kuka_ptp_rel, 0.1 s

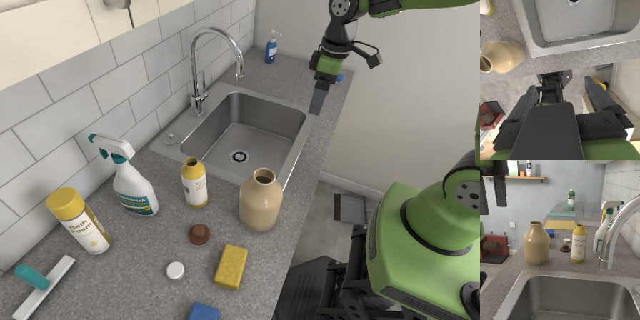R joints 26 17 5 101 2 62 -25, 365 -143 288, 1 0 -100, 2 -100 0, 94. Torso joints 336. Camera 319 470 656, 27 -63 -73, -90 -43 4

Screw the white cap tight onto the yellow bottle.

PTP_REL {A1 -2.55, A2 -0.24, A3 1.81, A4 1.94, A5 0.57, A6 -2.93, A7 2.52}
GRIP(62.0)
